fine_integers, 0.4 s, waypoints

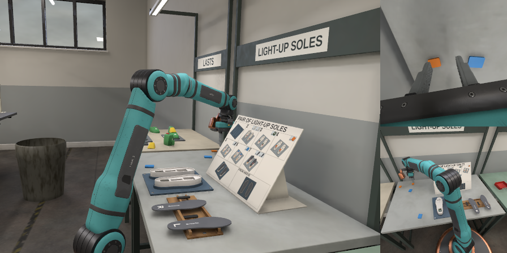R 820 143 82, 0 -1 -100, -94 34 0, 46. Camera -291 -914 398, 62 77 -15, 78 -63 2
81961,14258,8166,17995,-25667,38,4557

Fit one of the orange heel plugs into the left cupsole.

85779,15801,3366,18139,-25655,-20,4557
